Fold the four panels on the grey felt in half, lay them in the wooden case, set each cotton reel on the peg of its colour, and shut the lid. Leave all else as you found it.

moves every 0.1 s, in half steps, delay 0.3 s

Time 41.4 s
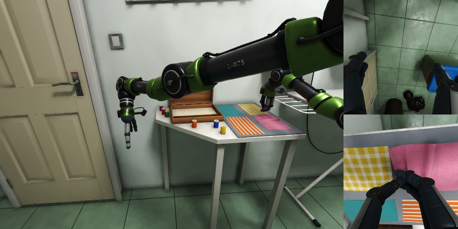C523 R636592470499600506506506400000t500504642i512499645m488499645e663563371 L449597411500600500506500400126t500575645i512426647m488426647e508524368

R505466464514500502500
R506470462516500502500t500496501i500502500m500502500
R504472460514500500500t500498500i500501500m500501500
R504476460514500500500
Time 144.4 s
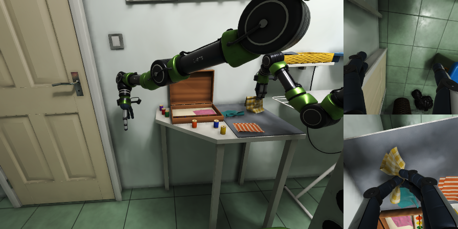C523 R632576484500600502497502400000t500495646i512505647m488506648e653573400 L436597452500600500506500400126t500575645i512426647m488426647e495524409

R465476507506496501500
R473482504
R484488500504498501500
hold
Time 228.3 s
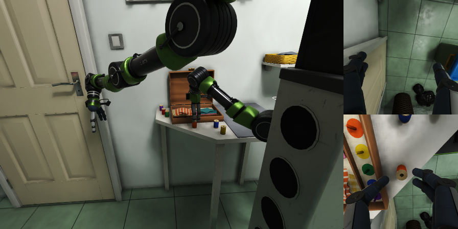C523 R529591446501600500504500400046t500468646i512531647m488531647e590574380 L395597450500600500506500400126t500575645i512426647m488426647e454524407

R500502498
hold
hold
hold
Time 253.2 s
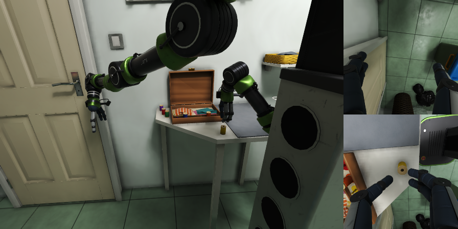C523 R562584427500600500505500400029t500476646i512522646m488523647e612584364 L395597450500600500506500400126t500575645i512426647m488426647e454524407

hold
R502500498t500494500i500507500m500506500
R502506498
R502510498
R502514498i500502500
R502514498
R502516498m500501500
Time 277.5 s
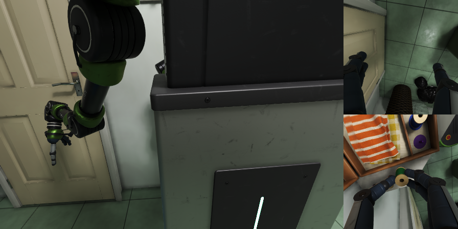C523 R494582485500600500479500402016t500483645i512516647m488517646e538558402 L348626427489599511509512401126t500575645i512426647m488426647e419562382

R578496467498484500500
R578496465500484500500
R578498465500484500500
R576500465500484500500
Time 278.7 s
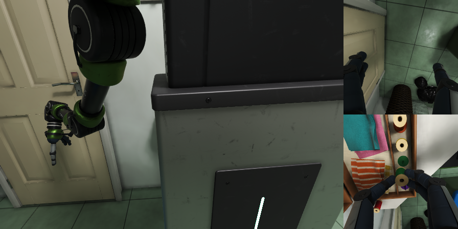C523 R527582470500600500504500400016t500483645i512516647m488517646e558575388 L348626426489599511509512401126t500575645i512426647m488426647e419562382

R505500497
hold
hold
hold
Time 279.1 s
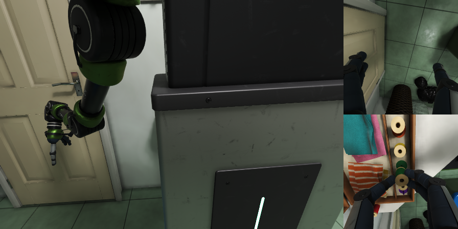C523 R529584469500600500505500400016t500483645i512516647m488517646e560576386 L348626427489599511509512401126t500575645i512426647m488426647e419562382

R502502498
R502506498500500502500
R503512496
R503514496
R503514496
R502514498
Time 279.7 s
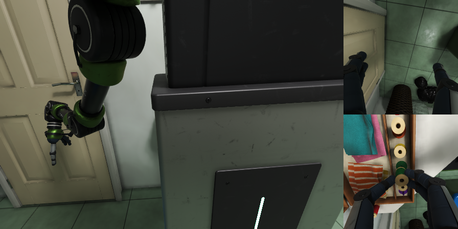C523 R529584469500600500506500400016t500483645i512516647m488517646e560577386 L348626427489599511509512401126t500575645i512426647m488426647e419562382

R502514498
R502514498
R502514498
R500514498
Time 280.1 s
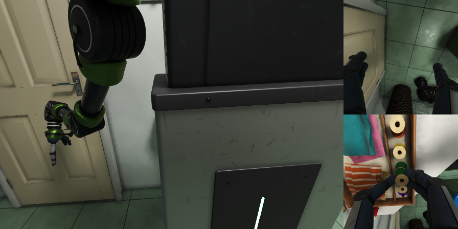C523 R529586468500600500506500400016t500483645i512516647m488517646e561577384 L348626426489599511509512401126t500575645i512426647m488426647e419562382

R500514498
R500514498
R502514498
R502514498
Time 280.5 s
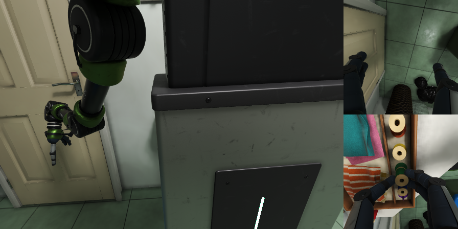C523 R529589468500600500506500400016t500483645i512516647m488517646e561578383 L348626426489599511509512401126t500575645i512426647m488426647e419562382

R502514498
R502514498
R502512498m500489496
R502508498
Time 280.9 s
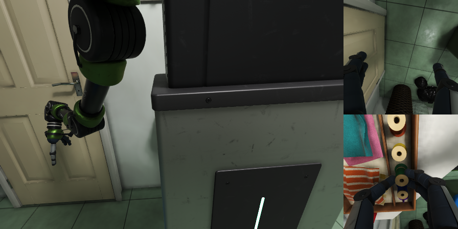C523 R529591468500600500506500400016t500483645i512516647m488517646e562578382 L348626426489599511509512401126t500575645i512426647m488426647e419562382

hold
hold
Rt500507498i500492498m500493498
Rt500502500i500498500m500498500
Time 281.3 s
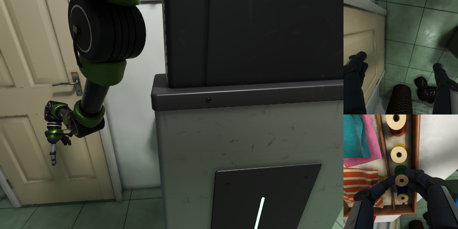C523 R529594468500600500506500400016t500483645i512516647m488517646e562579381 L348626426489599511509512401126t500575645i512426647m488426647e419562382

Rt500499500i500501500m500501500
Rt500498500i500503500m500503500
Rt500497500i500504500m500504500
Rt500497500i500504500m500504500
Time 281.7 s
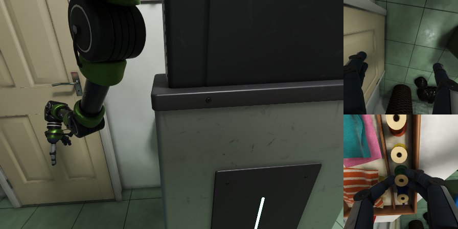C523 R529594468500600500506500400018t500482645i512516647m488517646e562579381 L348626426489599511509512401126t500575645i512426647m488426647e419562382

Ri500504500
Rt500498500i500504500m500502500
hold
Rt500499500m500501500
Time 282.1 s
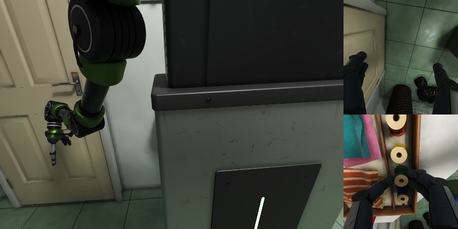C523 R529594468500600500506500400025t500478645i512520647m488521646e562579381 L348626427489599511509512401126t500575645i512426647m488426647e419562382

Rt500499500
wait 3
R500490498
R500480498
R500464498
R500454500500502500500
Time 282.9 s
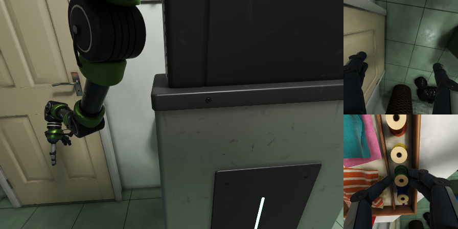C523 R529594468500600500506500400029t500476645i512523647m488523647e562579381 L348626426489599511509512401126t500575645i512426647m488426647e419562382

R487446508
R469444520500506500500
R449450531500506500500
R436460537500508500500
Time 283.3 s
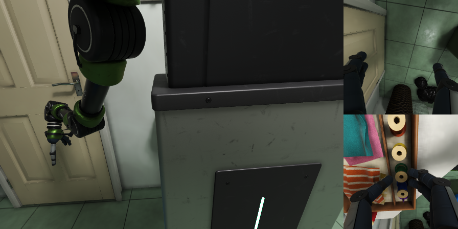C523 R529591468500600500506500400029t500476645i512523647m488523647e561578383 L348626426489599511509512401126t500575645i512426647m488426647e419562382

R427474542500510500500
R421484541500510500500
R419490543500510500500
R419492543500508500500
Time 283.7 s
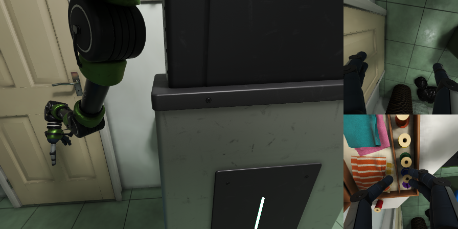C523 R522582473500600500502500400029t500476645i512523647m488523647e556573390 L348626427489599511509512401126t500575645i512426647m488426647e419562382

R419494543502508500500
R419496543502508500500
R421496545502510502500
R422498547500510502500
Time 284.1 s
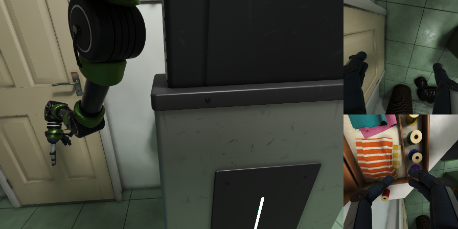C523 R509580480500600499497499400029t500476645i512523647m488523647e547566398 L348626427489599511509512401126t500575645i512426647m488426647e419562382

R431504546500508502500
R439512544502506500500
R454518540502506500500
R463520533
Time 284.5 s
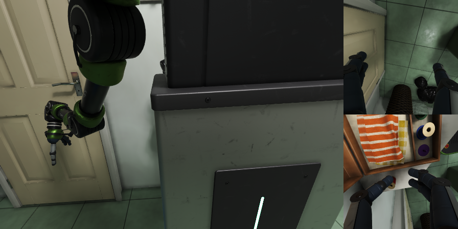C523 R496579487500600499492499400029t500476645i512523647m488523647e539557404 L348626427489599511509512401126t500575645i512426647m488426647e419562382

R474518526
R481516519502502500500
hold
R495504503
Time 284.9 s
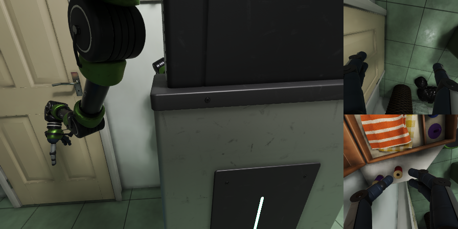C523 R487582494500600499488499401029t500476645i512523647m488523647e534549409 L348626427489599511509512401126t500575645i512426647m488426647e419562382

hold
hold
hold
Rt500496500i500504500m500504500
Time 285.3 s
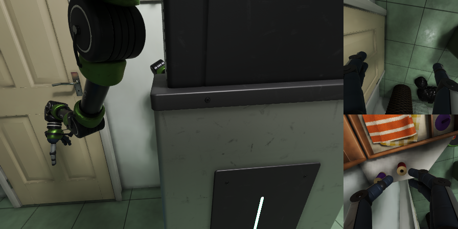C523 R484584497500600500487500401029t500476645i512523647m488523647e532545411 L348626427489599511509512401126t500575645i512426647m488426647e419562382

R502502498t500495500i500505500m500505500
R502508498m500505500
R502512498
R502514498
R502512498
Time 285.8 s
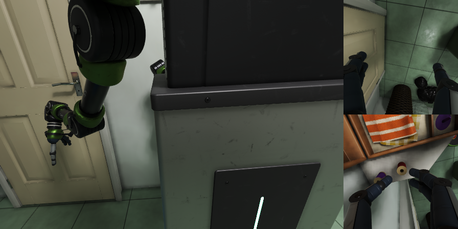C523 R484584497500600500487500401035t500473645i512526647m488525647e532546411 L348626427489599511509512401126t500575645i512426647m488426647e419562382

R503514496
R503514496
R503514496
R502514498500500502500
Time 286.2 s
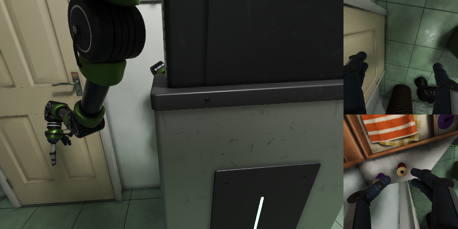C523 R484587497500600500487500401040t500471645i512528647m488528647e532546410 L348626427489599511509512401126t500575645i512426647m488426647e419562382

R502514498
R502514498
R503512496
R503512496
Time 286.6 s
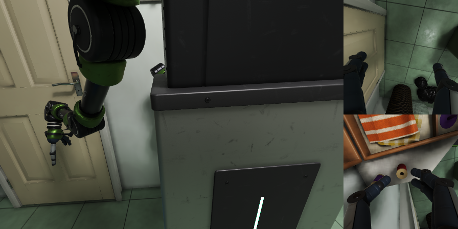C523 R484589497500600500487500401040t500471645i512528647m488528647e532547410 L348626427489599511509512401126t500575645i512426647m488426647e419562382

R503514496
R502514498
R502514498
R502514498
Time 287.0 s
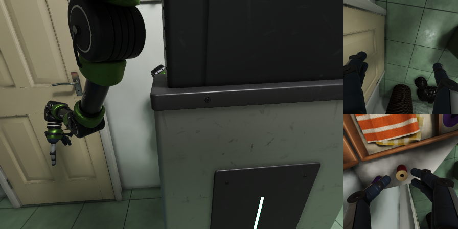C523 R484592497500600500487500401040t500471645i512528647m488528647e533547410 L348626427489599511509512401126t500575645i512426647m488426647e419562382

R502512498
R502508498
hold
hold
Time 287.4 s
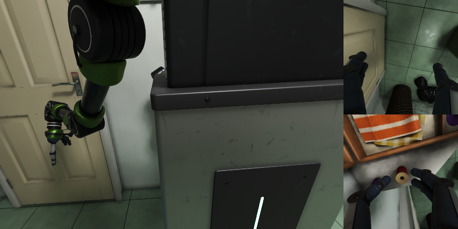C523 R484594497500600500487500401040t500471645i512528647m488528647e533547410 L348626427489599511509512401126t500575645i512426647m488426647e419562382

hold
Rt500504500i500495499m500496500
Rt500505500i500494499m500495500
Rt500505500m500495500
Rt500505500i500495500m500495500
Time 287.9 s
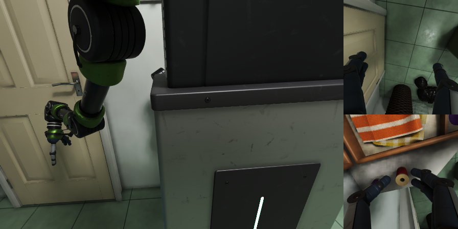C523 R484595497500600500487500401039t500471645i512528647m488528647e533548410 L348626427489599511509512401126t500575645i512426647m488426647e419562382

Rt500505500i500496500m500495500
Rt500505500i500496500m500495500
Rt500505500i500496500m500495500
Rt500505500i500496500m500495500
